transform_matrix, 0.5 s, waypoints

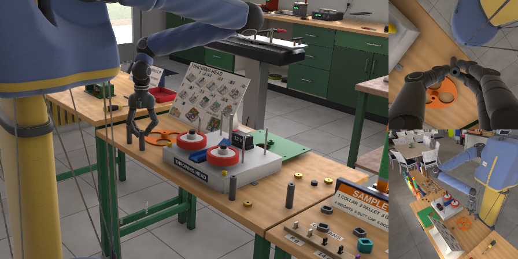R 350 28 846, 0 0 -100, -73 68 0, 10, tips 0 -17 176, 15 16 178, -15 16 177. Base. Camera -515 -1518 1548, 55 75 -36, 81 -58 3
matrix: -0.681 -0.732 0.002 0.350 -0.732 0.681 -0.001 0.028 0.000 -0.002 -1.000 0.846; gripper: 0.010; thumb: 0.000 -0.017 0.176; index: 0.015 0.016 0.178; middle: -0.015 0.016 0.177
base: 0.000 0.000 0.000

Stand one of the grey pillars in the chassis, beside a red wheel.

matrix: -0.681 -0.733 -0.003 0.379 -0.733 0.681 0.000 0.001 0.002 0.002 -1.000 0.931; gripper: 0.000; thumb: 0.000 -0.008 0.173; index: 0.015 0.009 0.176; middle: -0.015 0.009 0.175
